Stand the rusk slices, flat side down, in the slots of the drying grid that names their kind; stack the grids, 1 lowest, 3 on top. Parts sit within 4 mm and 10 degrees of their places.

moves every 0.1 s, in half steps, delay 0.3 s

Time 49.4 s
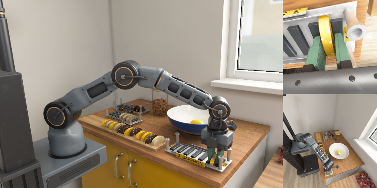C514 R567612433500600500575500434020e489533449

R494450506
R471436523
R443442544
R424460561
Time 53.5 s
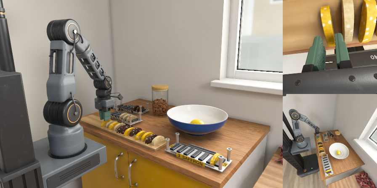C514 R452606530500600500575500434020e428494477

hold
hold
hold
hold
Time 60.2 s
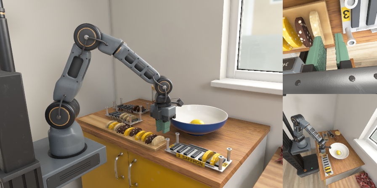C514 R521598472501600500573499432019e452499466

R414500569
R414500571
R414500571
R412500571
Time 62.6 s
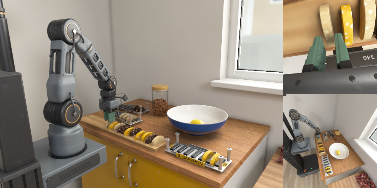C514 R459606525500600500572500431019e429494476

hold
R500500500500500500497
hold
hold
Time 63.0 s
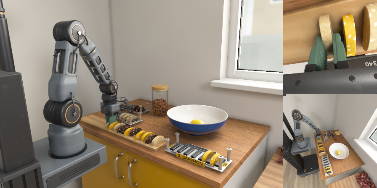C514 R460610526500600500572500430014e432495480

R500500500500500500496
R500500500500500500508
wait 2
R500476500
R502454506
R509446540
R517454577500502500500
R524472605500504500500
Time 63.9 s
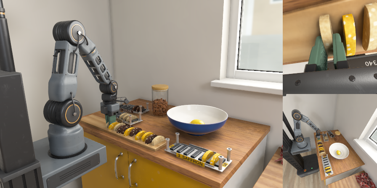C514 R460609526500600500572500430013e431495479

R524488611500504500500
R524502611500504500500
R524510609
R519522589502502498500
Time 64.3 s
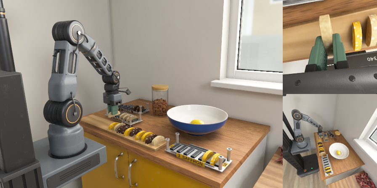C514 R463599540500600500571500429013e432495482

R514532564502504498500
R507540532
R504542510
R502528500
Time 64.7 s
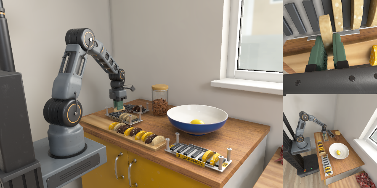C514 R467601561500600499569499428013e438503498

hold
hold
hold
R500508498500500502500
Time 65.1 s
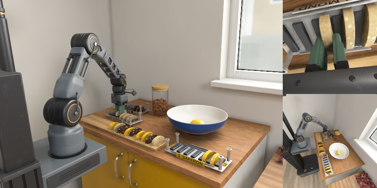C514 R468609565501600500568500427013e441507504

R500516496
R500516496
R500510500502500500510
R500504500500500500506
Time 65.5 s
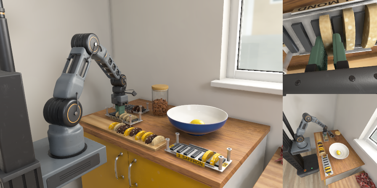C514 R468610565500600500568500427013e441507504

R500502500500500500500
hold
hold
hold
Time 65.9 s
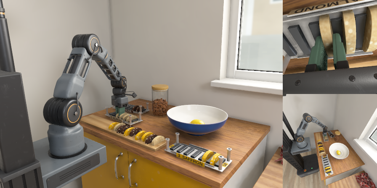C514 R468612565500600500568500427016e441507505

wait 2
R500474500
R500452494
R497440470
R492448440500498500500
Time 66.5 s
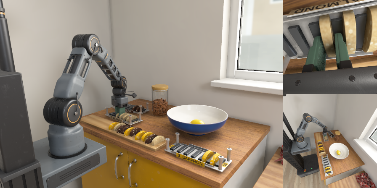C514 R468612565500600500568500427019e441508505

R489464420500496500500
R487480408
R489492404498498500500
R487498404498496500500
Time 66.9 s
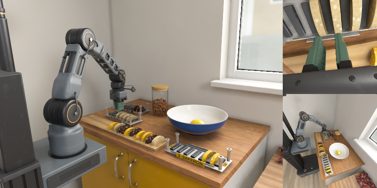C514 R467600557500600501569501427019e438502496

R487502404
R487504406
R489506412498498500500
R491508426498496500500
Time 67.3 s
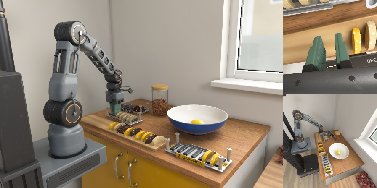C514 R464599537500600501571500429019e432496482

R494512450
R495514468500498500500
R498508486500498500500
R500502496
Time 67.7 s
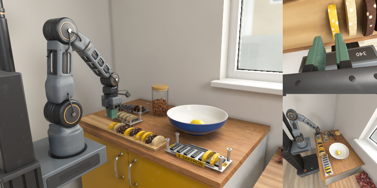C514 R462600520500600500572500430019e427493470

hold
hold
R506512504
R512526508
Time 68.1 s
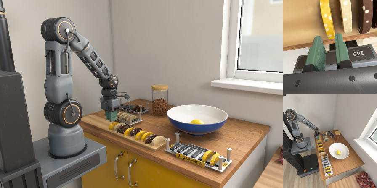C514 R462601518500600500573500431019e425493468

R514540512
R510544510500500500493
R504532506
R502514502
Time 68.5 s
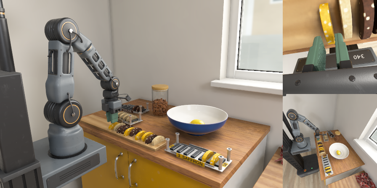C514 R463605519500600500573500431019e428493471

R500504500
hold
hold
hold
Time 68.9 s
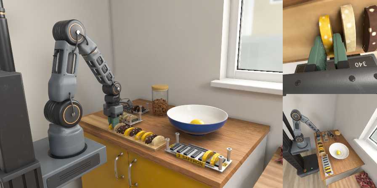C514 R464611520500600500573500431014e432495477

R500500500500500500497
R500500500498500500496
R500500500500500500508
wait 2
R500476500
R504452498
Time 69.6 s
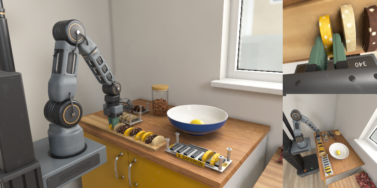C514 R464611520500600500573500431013e432495477

R525438479
R551440458
R572456441
R582478433498498500500
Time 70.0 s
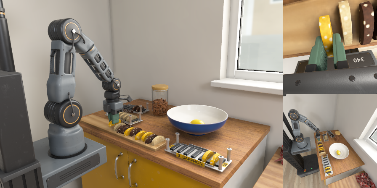C514 R465604519500600500573500431013e430494473

R588494429
R590498427
R588500427
R588502429
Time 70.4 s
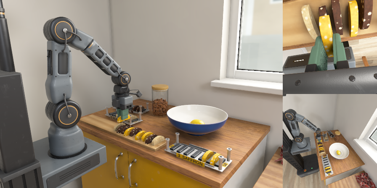C514 R480596507500600500573500432013e427493467

R590502429
R590502427500498500500
R590502427
R590502427
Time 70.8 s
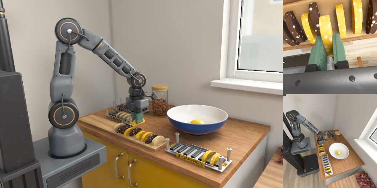C514 R498596492500600500573500432013e434494469

R590502429
R590502427
R590502427
R590502427
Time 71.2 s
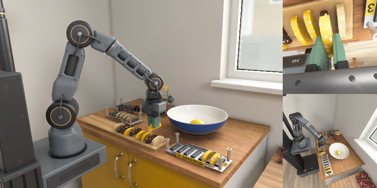C514 R516596477499600500574501432013e447497468

R590502427
R590506427500498500500
R588512429
R584522433
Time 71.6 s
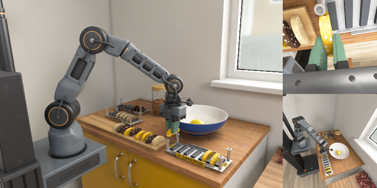C514 R535596462499600500574500433013e460502464

R566536448
R543546466
R519550483
R506548494
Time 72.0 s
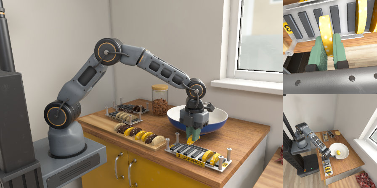C514 R552599448499600500574501433013e474513458

R500530500
R500512502
hold
hold
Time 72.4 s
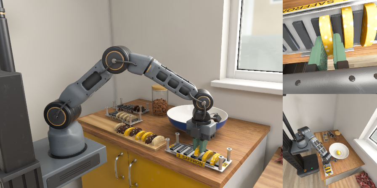C514 R556609444499600500574501433013e481520455

R500508500500498498500
R500514500
R500514498500500498500
R500510500500500500510
R500504500500500500506
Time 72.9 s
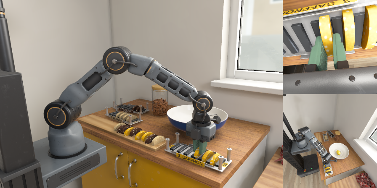C514 R556610445500600500575500434013e481520455

hold
R500500500
hold
hold
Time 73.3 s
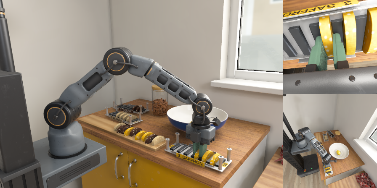C514 R556612445500600500575500434013e482521455

hold
hold
R500476500
R494452504
R471440523
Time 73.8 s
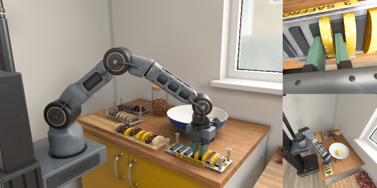C514 R556612445501600500575499434019e482521455

R445446544
R426462559
R418480565
R414494569
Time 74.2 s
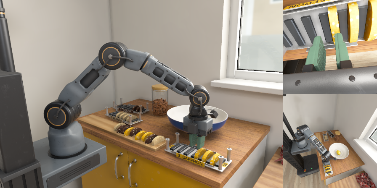C514 R552603448501600500575499434019e478516456

R414498569
R412500569
R412500569
R412500569
